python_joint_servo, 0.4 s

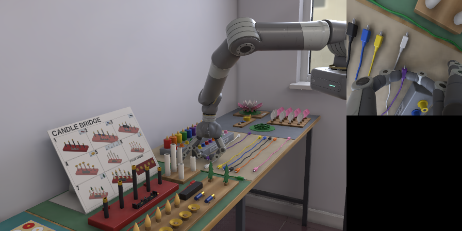R joints -7 83 -50 98 -73 -58 125, 513 -279 14, 5 0 -100, 94 -33 4, 7, tips 0 -18 157, 30 112 167, 0 13 159, -30 113 166. Torso joints 916. Base. Camera 798 1182 570, -9 -97 -23, -99 10 -4
arm.servo_j([-0.128, 1.449, -0.876, 1.715, -1.274, -1.015, 2.177])
arm.gripper.move(0.007)
arm.move_thumb(0.000, -0.018, 0.157)
arm.move_index(0.030, 0.112, 0.167)
arm.move_middle(0.000, 0.013, 0.159)
arm.move_ring(-0.030, 0.113, 0.166)
torso.move(0.916)
base.move(0.000, 0.000, 0.000)

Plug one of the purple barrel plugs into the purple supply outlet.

arm.servo_j([-0.076, 1.385, -0.914, 1.750, -1.208, -1.195, 1.661])
arm.gripper.move(0.000)
arm.move_thumb(0.000, -0.013, 0.155)
arm.move_index(0.030, 0.100, 0.174)
arm.move_middle(0.000, 0.006, 0.156)
arm.move_ring(-0.030, 0.100, 0.175)
torso.move(0.917)
